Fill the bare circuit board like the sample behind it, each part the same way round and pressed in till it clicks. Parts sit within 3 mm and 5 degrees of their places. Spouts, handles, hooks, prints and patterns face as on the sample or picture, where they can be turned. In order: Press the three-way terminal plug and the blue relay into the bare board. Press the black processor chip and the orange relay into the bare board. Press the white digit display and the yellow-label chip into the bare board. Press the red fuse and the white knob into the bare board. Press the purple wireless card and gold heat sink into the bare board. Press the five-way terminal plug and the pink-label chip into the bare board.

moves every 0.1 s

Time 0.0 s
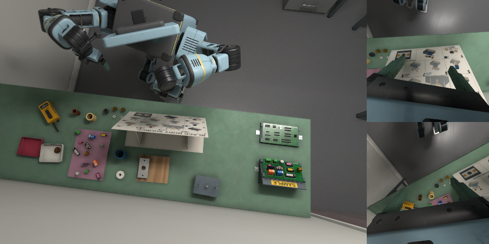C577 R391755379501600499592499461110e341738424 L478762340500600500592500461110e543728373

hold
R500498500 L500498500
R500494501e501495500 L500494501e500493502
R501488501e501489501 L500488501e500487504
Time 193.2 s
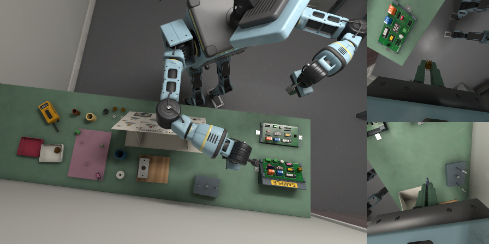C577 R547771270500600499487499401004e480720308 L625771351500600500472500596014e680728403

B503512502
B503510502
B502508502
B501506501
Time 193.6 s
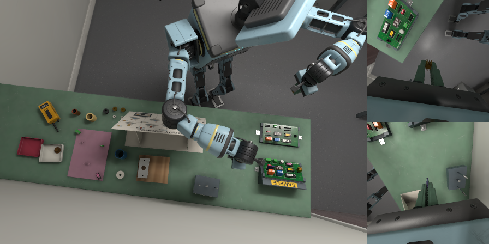C577 R552771271500600499487499401004e485720309 L630771352500600500471500596014e685728405

B501504501
hold
hold
hold
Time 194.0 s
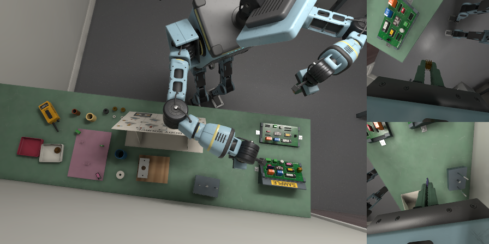C577 R553771271500600499488499401004e487720309 L631771353500600500471500596014e686728405

hold
hold
hold
R503500500 L501500498500501500500
R506500501 L502500494500502500500
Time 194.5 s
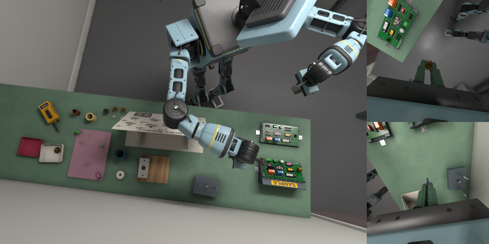C577 R553771271500600499488499401004e487720309 L631771352500600500472500596014e686728405

R511500503 L504500489500504500500
R516500504 L506501485500505500500
R522500505 L508505479500506500500
R527500507 L510510474500507500500
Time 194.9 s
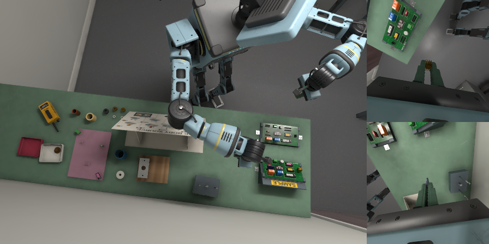C577 R560771273500600500488500401004e493720308 L633772346500600500479500598014e685729402

R533501508 L513516469500508500500
R536501509 L514521466499507500500
R537500509 L514527465499507500500
R537500509 L514532464499507499500
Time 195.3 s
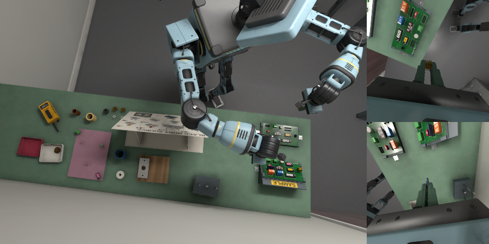C577 R575771276500600500488500401004e506720309 L639781332500600501490499599014e682734395

R537502509 L513535464499507499500e488513481
R536505509 L514538464500508500500e486514480
R533511508 L514538466499508500500e486515481
R529515507 L512538469499507500500
